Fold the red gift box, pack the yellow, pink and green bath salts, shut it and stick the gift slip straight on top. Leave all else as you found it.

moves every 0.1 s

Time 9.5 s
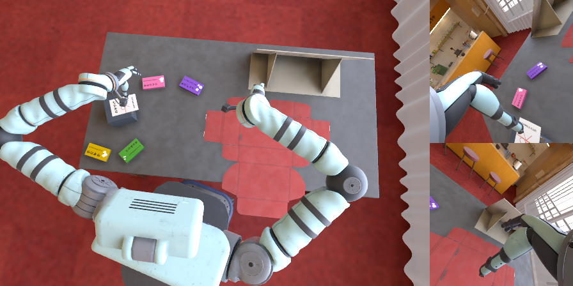C578 R531701323500600500536500593081t513490603i518589604m503590605e580657252 L424711342500600500464500407081t513510603i518411604m503411605e351669282

R501499498 L500498498
L510509506500501500500t500498501i500503501m500501500
L528526518500502500500t500489503i500507502m500504501
R500499500 L542537525500503500500t500498501i500502501m500503500
L546540527501504500500t500492502i500506501m500504500
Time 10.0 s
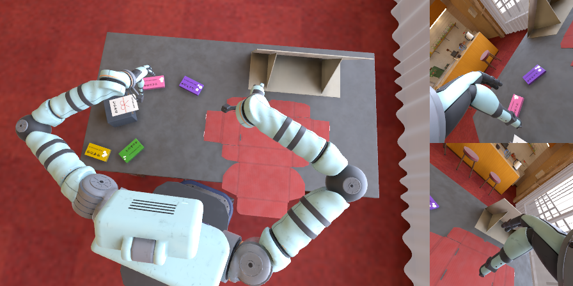C578 R531701323500600500536500593081t513490603i518589604m503590605e580657252 L437723351500600499461499408078t513505605i518415606m503414606e359687295

L546540526501504500500t500480502i499515502m500508500
L545539525501503500500t500499500i500501500m500501500
L542538524502503500500t500489501i500505501m500504500
L539537523502503500500t500512497i500491498m500497499
L533536520501503500500t500509498
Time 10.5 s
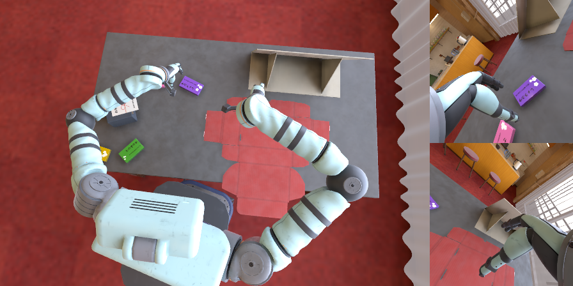C578 R531701323500600500536500593081t513490603i518589604m503590605e580657252 L460745365499600499455499411067t513498606i517420606m504417605e383708307

L527535516m500498500
L520530511501501499500
L514524508501501499500
L508518505
L505511503501501500500
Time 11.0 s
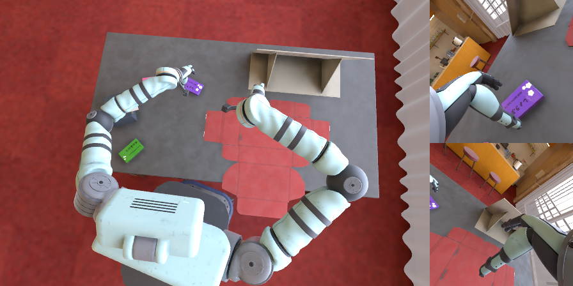C578 R531701323500600500536500593081t513490603i518589604m503590605e580657252 L468759371500600499453499412077t513505604i517416605m503416605e395716309

L503506501
L502502500
hold
hold
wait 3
L499497498
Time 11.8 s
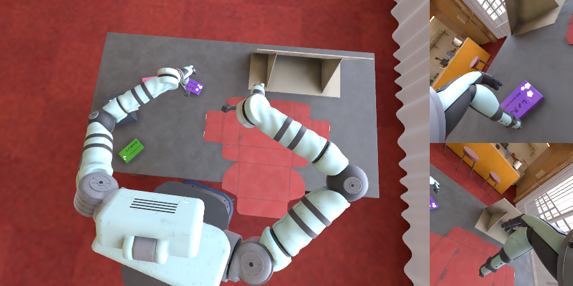C578 R531701323500600500536500593081t513490603i518589604m503590605e580657252 L469761371500600500452500412077t513505604i517416605m503416605e396717309

L499496498
hold
hold
hold
L504511499t500498500i500501500
L507523500t500488502i500508502m500504500
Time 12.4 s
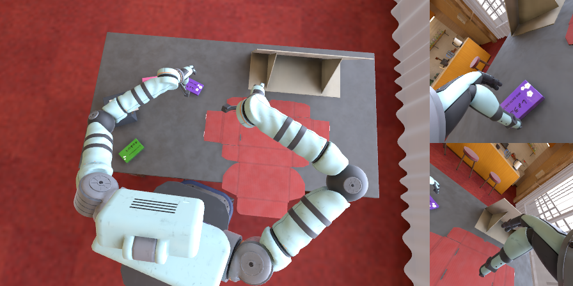C578 R531701323500600500536500593081t513490603i518589604m503590605e580657252 L470762371500600500452500412077t513505604i517416605m503416605e397718308

L505523500t500498500i500502500m500502500
L502518500t500490501i500506501m500503500
L501514499t501478499i500514500m500507500
L500512498t500501500i500499500m500501500
L499507499t500509499i500495499
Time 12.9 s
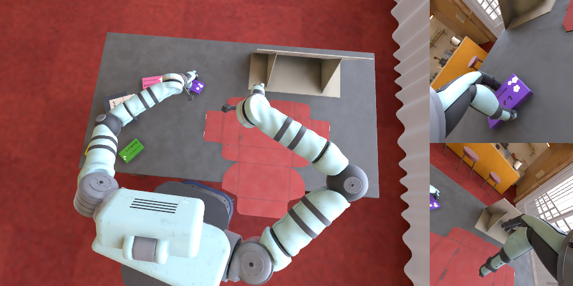C578 R531701323500600500536500593081t513490603i518589604m503590605e580656252 L471772372500600500452500412055t513491606i517426607m504422605e400722307

L499507499t500514498i501493499
Lt500515498
R500499501 Lt500512497m500498500
Lt500507498
Lm500497501
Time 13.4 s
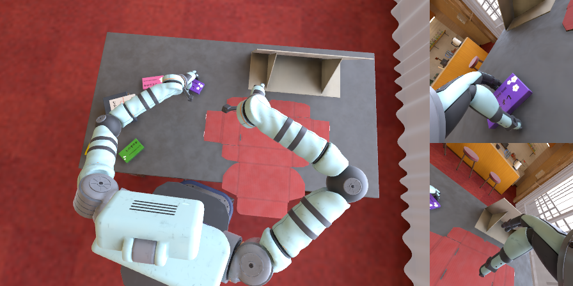C578 R531701323500600500536500593081t513490603i518589604m503590605e580657252 L471773372500600501452501412075t513507603i518419606m504421604e401722306

Lt500499501i500501500
L499500499t500495502m500497502
L499495499t500492502i500502500m500503502
L499495499t500492501i500505500m500506501
Lm500504500
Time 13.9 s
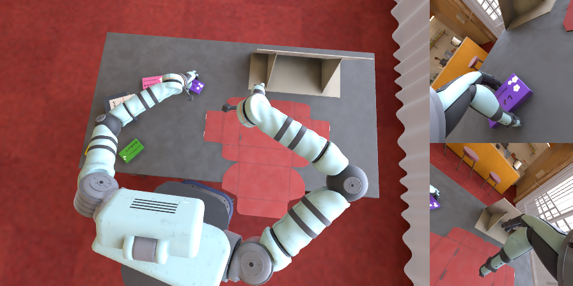C578 R531702323500600500536500593081t513490603i518589604m503590605e580657252 L471772372500600500452500412068t513502605i518421605m504422606e400722307

Lt500497500i500504500m500504500
Lt500497500i500504500m500505500
Lt500497500i500505500
Lt500497500m500505500
Lt500497500i500505500m500505500
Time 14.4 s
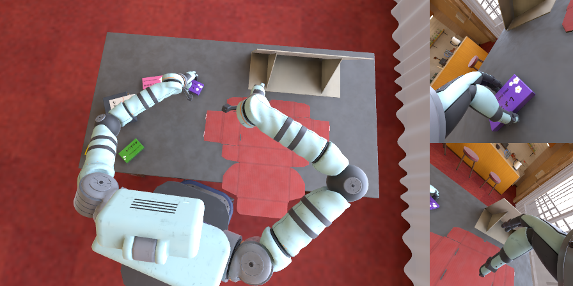C578 R531701323500600500536500593081t513490603i518589604m503590605e580657252 L471772371500600500452500412056t513497605i518428605m504429606e400721307

Lt500497500i500505500m500505500
Lt500502500i500505500m500500499
Lt500498500i500501500m500501499
Lt500492500i500503500m500502499
Lt500486500i499505500m500504500
Li499506500
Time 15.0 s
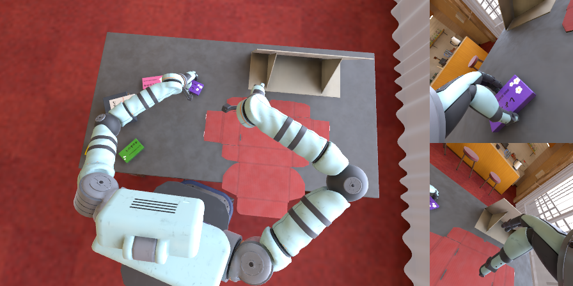C578 R531701323500600500536500593081t513490603i518589604m503590605e580657252 L471772371500600500452500412052t513495605i518431606m504431605e400721307

L500495499t501487499i500508499m500506499
L496482500i500508499
L490469502
L478471504
L464481508
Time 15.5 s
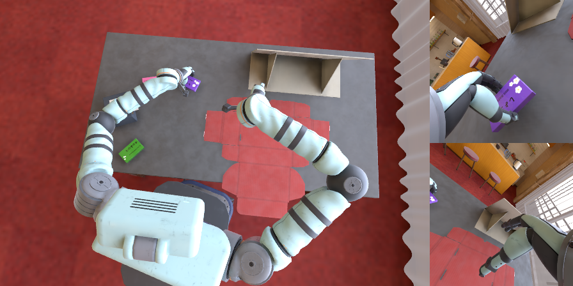C578 R531701323500600500536500593081t513490603i518589604m503590605e580657252 L466762373500600500452500412051t513495604i518431605m504432605e395717308

L453490511
L446496513
L443498514
L443498514
L444498513
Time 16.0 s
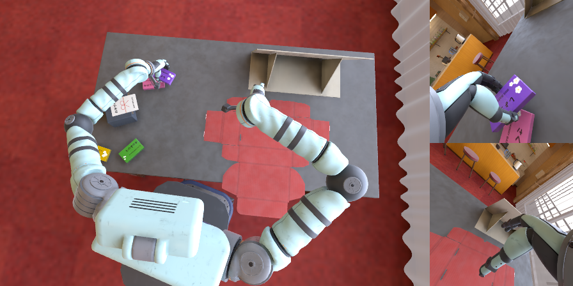C578 R531701323500600500536500593081t513490603i518589604m503590605e580657252 L437760380500600500452500412051t513495604i518431605m504432605e378711303

L444498513
L444498513
L444498513
L444498513
L446499513
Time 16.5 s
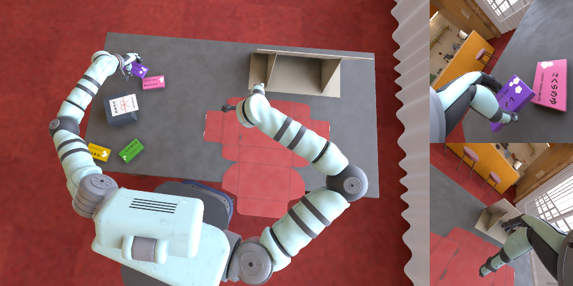C578 R531701323500600500536500593081t513490603i518589604m503590605e580657252 L405760388500600500452500412051t513495604i518431605m504432605e370707299

L455503510
L466507507
L480512504
L492515501
L498514499
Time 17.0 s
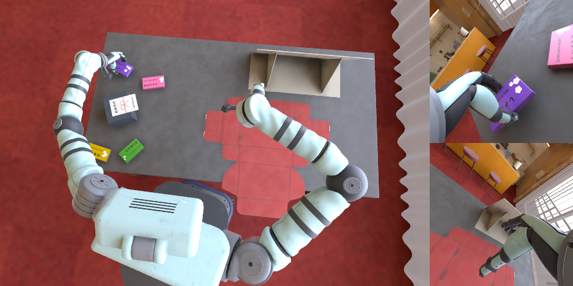C578 R531701323500600500536500593081t513490603i518589604m503590605e580657252 L389766392500600500452500412051t513495604i518431605m504432605e373709301

L500511498t499488500
L501508498
L502506498t500491500i500505500m500504500
L501503498t501497500i500502500m500501500
Lt501500500i500499500m500499500
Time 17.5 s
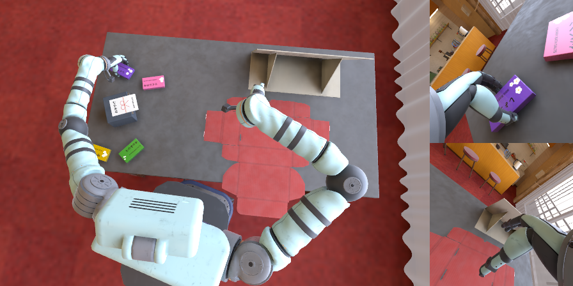C578 R531701323500600500536500593081t513490603i518589604m503590605e580657252 L389772392500600500452500412052t512496605i518431605m504431605e375712301

Lt501501500i500499500m500499500
Lt500502500i500498500m500498500
Lt500502500i500497500m500497500
Lt500505500i500493500m500493500
L501497499i500492500m500492500
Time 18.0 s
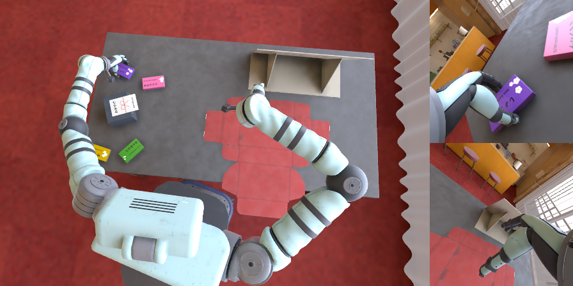C578 R531701323500600500536500593081t513490603i518589604m503590605e580657252 L389772392500600500452500412059t513499604i518427606m504427605e375712301

Lt500502500
Lt500499500
hold
hold
L500494498
L500473498
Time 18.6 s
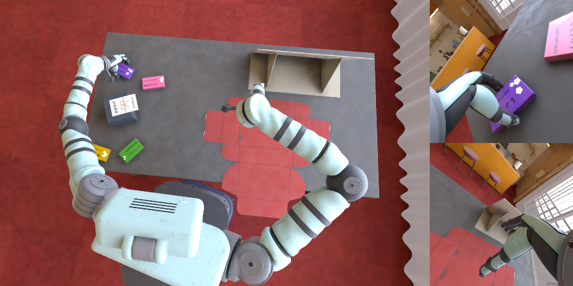C578 R531701323500600500536500593081t513490603i518589604m503590605e580657252 L389771392500600500452500412067t513500604i518421605m504421605e375711301

L501451498
L506445494
L512450488
L523463478500501499500
L534476468500502499500
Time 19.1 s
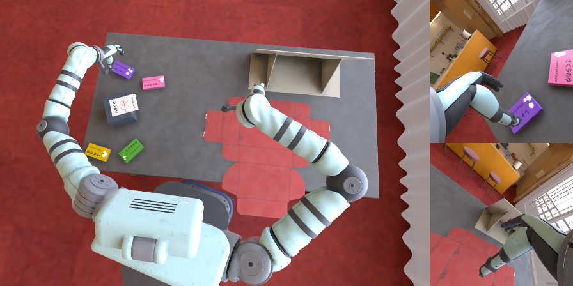C578 R531701323500600500536500593081t513490603i518589604m503590605e580657252 L394747387500600500452500412067t513500604i518421605m504421605e364700296

L541484461500503500500e482483487
L545488458499503499500
L546489457499503499500
L546489457500503499500
L546489456499503499500
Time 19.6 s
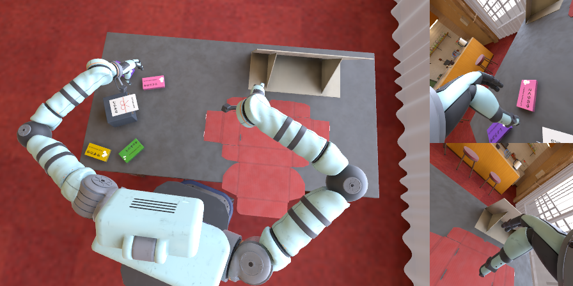C578 R531701323500600500536500593081t513490603i518589604m503590605e580657252 L418740365499600501448501415067t513500604i518421605m504421605e356692291

L547489456499503499500
L547490457499503500500
L547489457499503500500
L547489457500503499500
L545489458500503499500
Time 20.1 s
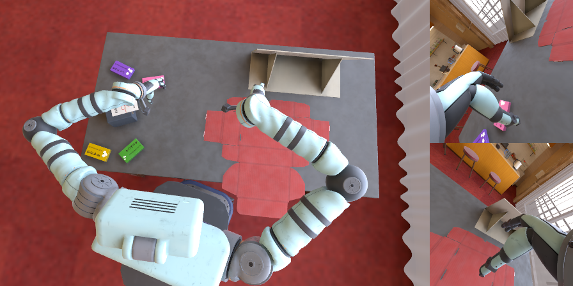C578 R531701323500600500536500593081t513490603i518589604m503590605e580657252 L443735342499600501444500417067t513500604i518421605m504421605e361693296

L540490463
L534492469499502500500
L525494477
L516495484
L508496491500501499500
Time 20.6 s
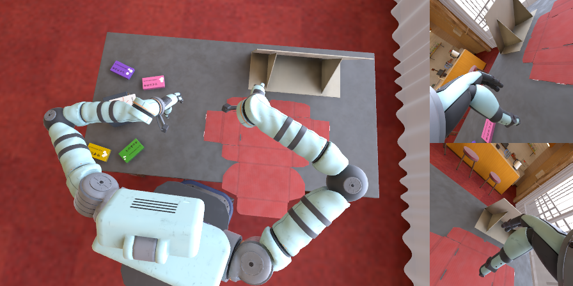C578 R531701323500600500536500593081t513490603i518589604m503590605e580657252 L460732328499600500442500419067t513500604i518421605m504421605e372697304

L503498496
hold
hold
hold
B498498502
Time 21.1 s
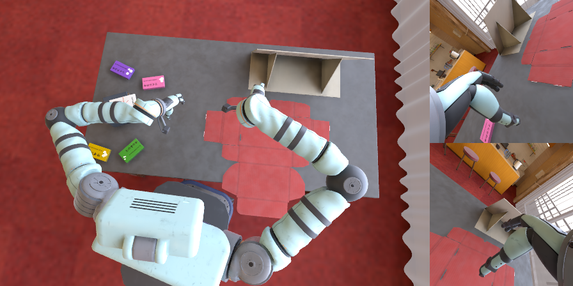C578 R531701323500600500536500593081t513490603i518589604m503590605e580657252 L460732327500600500441500419067t513500604i518421605m504421605e372698305

B492490509
B484480519
B476470528
B469462535
B465456541
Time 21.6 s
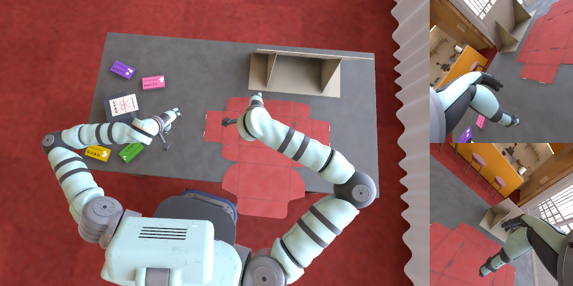C578 R529701312500600500527500596081t513490603i518589604m503590605e585657247 L459732309500600500449500414067t513500604i518421605m504421605e373697283

B463452544
B463452544
B464454542
B467459538
B473466532
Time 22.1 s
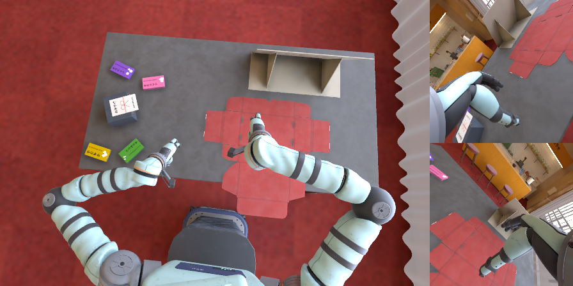C578 R530701294500600500511500599081t513490603i518589604m503590605e594657240 L461732281500600500463500407067t513500604i518421605m504421605e380698240

B480475524
B488485514
B496493506
B501489507
B503477516
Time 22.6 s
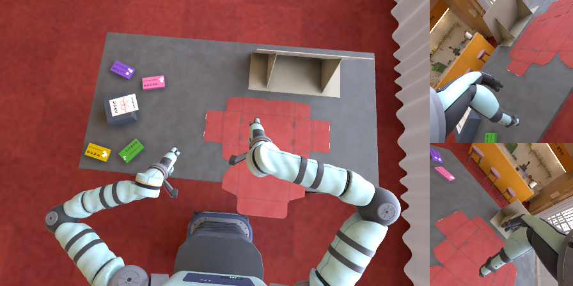C578 R529702292501600499506500600081t513490603i518589604m503590605e598657239 L461733275501600500468500405067t513500604i518421605m504421605e385698227

B504463526
B505452533
B506444537
B506442539
B506445538
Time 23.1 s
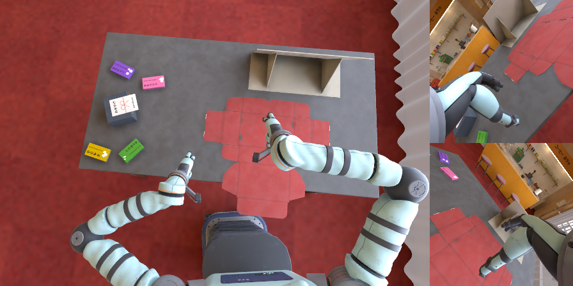C578 R543701296500600500493500600081t513490603i518589604m503590605e615657252 L477732270500600500481500402067t513500604i518421605m504421605e404698214

B506452534
B505461527
B503474518
B501489508
hold
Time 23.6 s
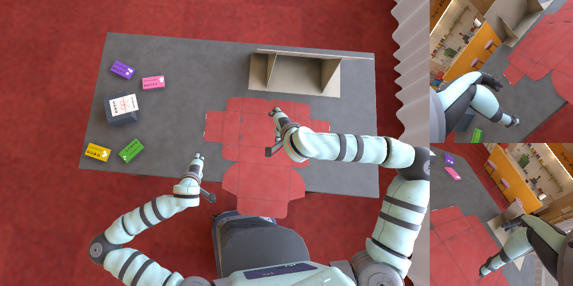C578 R548701300500600500485500599081t513490603i518589604m503590605e624657263 L484732269500600500488500401067t513500604i518421605m504421605e417698206

hold
hold
hold
hold
hold
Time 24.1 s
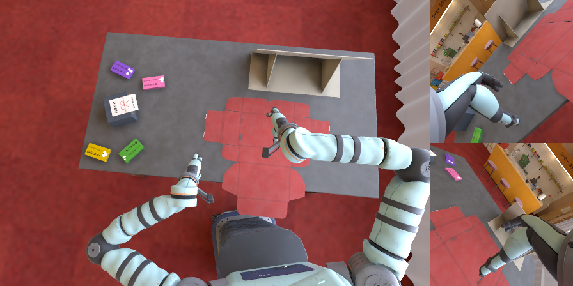C578 R547701300500600500485500599081t513490603i518589604m503590605e624657263 L483732269500600500488500401067t513500604i518421605m504421605e417698206

hold
hold
hold
R499499498499500501500
R497502496498499503500
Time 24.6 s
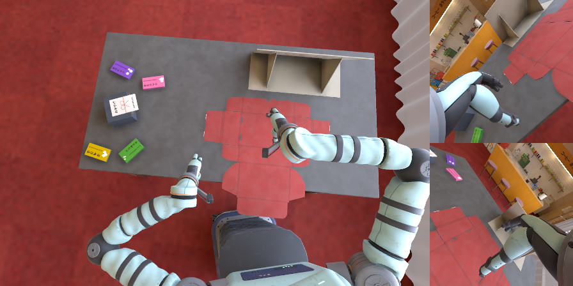C578 R546702299499600499485501599081t513490603i518589604m503590605e624657263 L483732269500600500488500401067t513500604i518421605m504421605e417698206

R493504493495498506500e502505501
R487506489492497510500e502506501
R481507484489496514500e502511502
R475506479486496519500e504514502
R471503476482497523500e505516502
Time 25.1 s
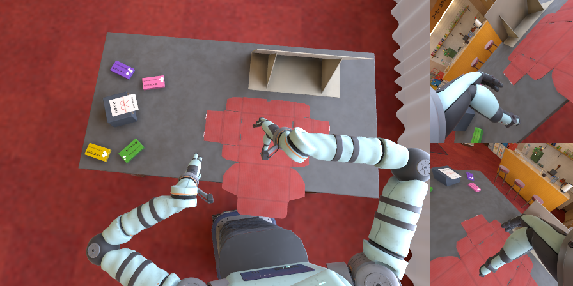C578 R535705291475594478477516596081t513490603i518589604m503590605e625661263 L483732269500600500488500401067t513500604i518421605m504421605e417697206

R468498473478498527500e505518502
R466490471474500532500e505522502
R466479472471503536500e507525501
R469467477467506540500e508527500
R475456487463510543500e508528499
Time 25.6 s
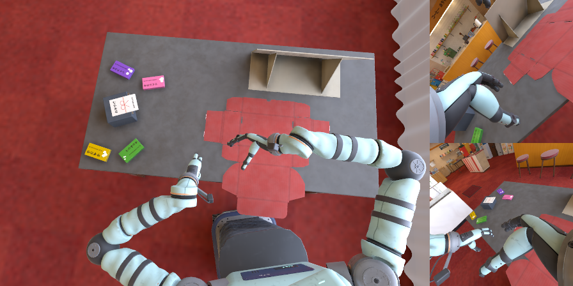C578 R515693276427537443461545580081t513490603i518589604m503590605e628672264 L483732269500600500488500401067t513500604i518421605m504421605e417698206

R484448501459514545500e508530498
R497443519455518546500e509532496
R512446537451522546500e509533494
R528455551444524547500
R542468556433522550500
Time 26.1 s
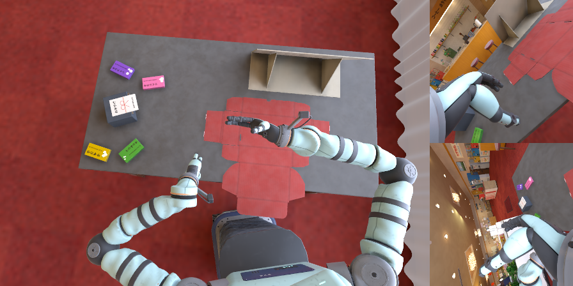C578 R520663296428430496436563544081t513490603i518589604m503590605e633687262 L483732269500600500488500401067t513500604i518421605m504421605e417697206

R549485551425514553500
R548503539425505553500e501548487
R546517527430500554500e500545485
R544526519435500554500e500542483
R544535514438501554500e500539481
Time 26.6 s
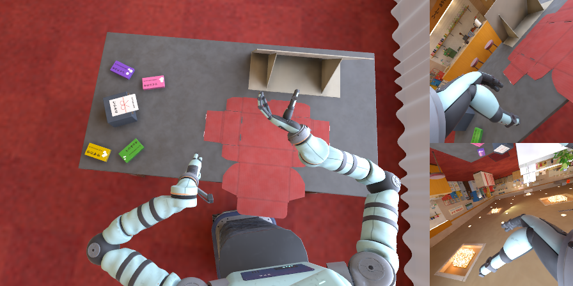C578 R547671317497463593400497496081t513490603i518589604m503590605e636709254 L483732269500600500488500401067t513500604i518421605m504421605e417698206

R545546510441505553500e501537479
R547556506443510549500e502534477
R549564501444515544500e504530475
R548567493448519537500e505525475
R544564483454520529500e506521476
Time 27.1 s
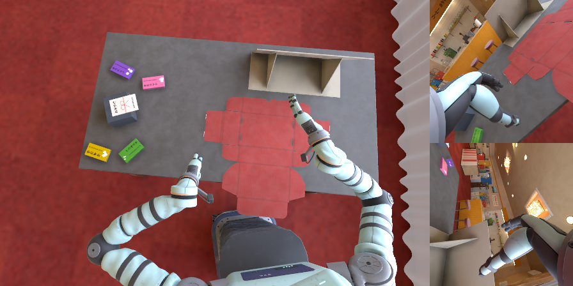C578 R573708317509566575436446555081t513490603i518589604m503590605e639726241 L483732269500600500488500401067t513500604i518421605m504421605e417698206

R538556477460519522500e505518478
R532546474465517518500e504515481
R527538474470515514500
R523530475476513510500
R518522478481511508500
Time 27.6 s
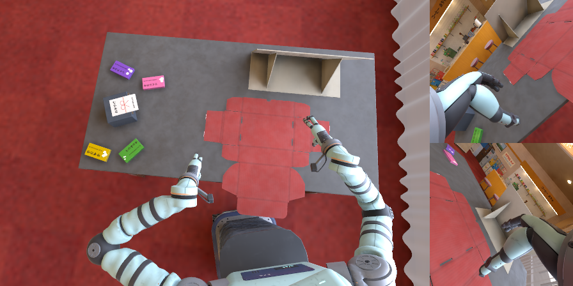C578 R588731303500597526470476592081t513490603i518589604m503590605e643734230 L483732269500600500488500401067t513500604i518421605m504421605e417698206

R514515483486509505500e500505492
R509509488490506503500e498504495
R504503493
R502500497498501500500
R501499499
